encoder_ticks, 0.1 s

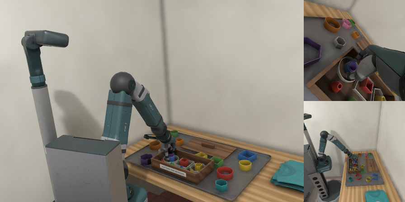R joints 10 13 133 -3 -2, 512 -64 46, 0 -2 -100, 99 -14 0, 26, tips 15 19 125, 15 76 126, 6 43 67. Torso joints 542. Camera -779 -575 780, 87 40 -29, 39 -92 -8
2160,2198,3558,2014,2027,26,15,19,125,15,76,126,6,43,67,542

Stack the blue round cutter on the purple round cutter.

2160,2199,3558,2013,2027,31,15,16,125,15,78,126,6,43,69,542
